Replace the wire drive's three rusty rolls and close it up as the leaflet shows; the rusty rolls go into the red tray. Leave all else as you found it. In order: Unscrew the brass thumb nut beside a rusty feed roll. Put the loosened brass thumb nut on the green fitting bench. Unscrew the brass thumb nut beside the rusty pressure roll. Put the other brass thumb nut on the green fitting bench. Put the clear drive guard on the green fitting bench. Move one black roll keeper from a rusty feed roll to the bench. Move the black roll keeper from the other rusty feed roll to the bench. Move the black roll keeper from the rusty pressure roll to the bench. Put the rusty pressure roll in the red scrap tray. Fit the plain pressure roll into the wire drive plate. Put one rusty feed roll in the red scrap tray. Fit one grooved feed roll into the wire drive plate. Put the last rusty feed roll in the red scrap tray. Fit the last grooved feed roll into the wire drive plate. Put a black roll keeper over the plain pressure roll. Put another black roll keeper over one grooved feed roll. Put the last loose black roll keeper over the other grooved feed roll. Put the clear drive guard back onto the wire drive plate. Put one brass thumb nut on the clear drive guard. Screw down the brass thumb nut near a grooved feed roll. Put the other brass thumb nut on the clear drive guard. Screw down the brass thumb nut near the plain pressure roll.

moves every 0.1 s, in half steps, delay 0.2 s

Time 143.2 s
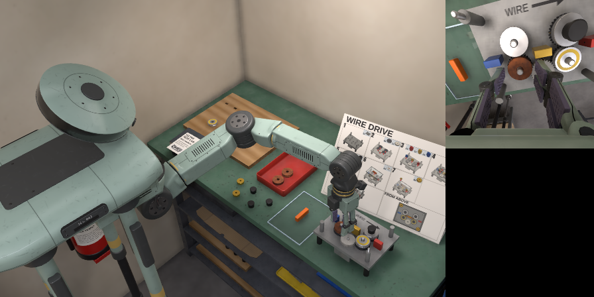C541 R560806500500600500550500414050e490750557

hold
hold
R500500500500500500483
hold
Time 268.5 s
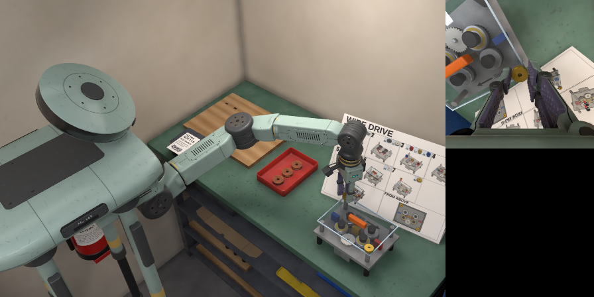C541 R569798523500600500478500598034e489755561

hold
R499498499500500500540
R499482499
R497466500
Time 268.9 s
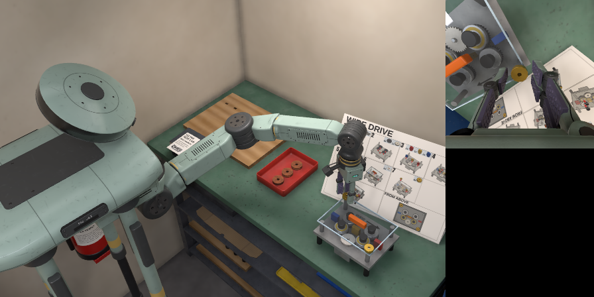C541 R569798523500600500479500598040e489755561

R484450499
R469442499
R453434498
R445432498
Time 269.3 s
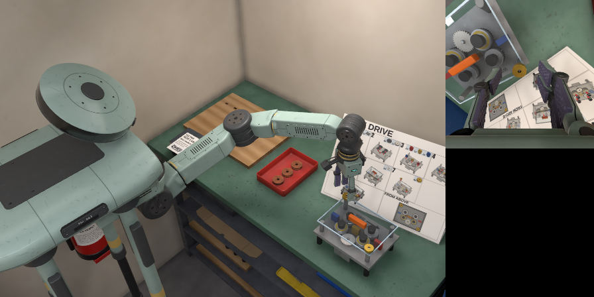C541 R567790523500600500479500598065e488751561

R442436498
R442444498
R450464498
R466484499
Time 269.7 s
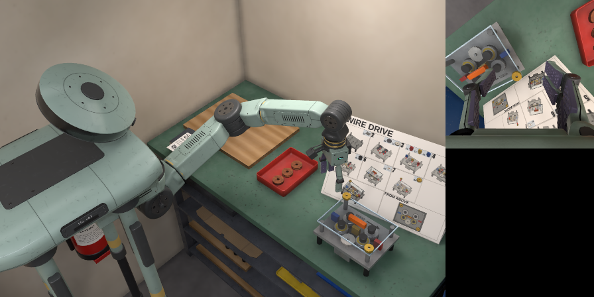C541 R555776522501600500479500598080e482744566

R483496498
R494500500
hold
hold
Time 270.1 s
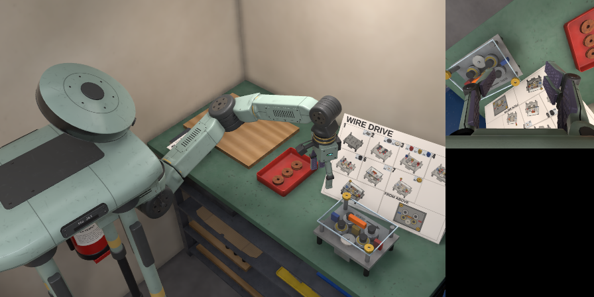C541 R549773522500600500479500598080e478742570

hold
hold
hold
hold
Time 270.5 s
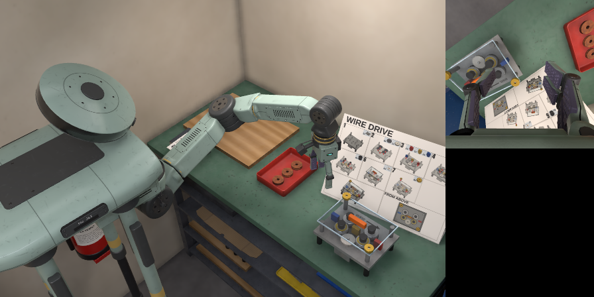C541 R549773522500600500479500598080e478742570

hold
hold
hold
hold
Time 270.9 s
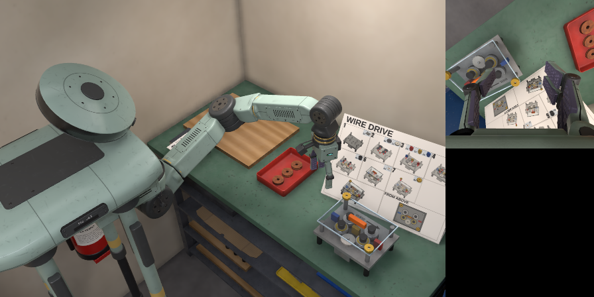C541 R549773522500600500479500598080e478742570

done
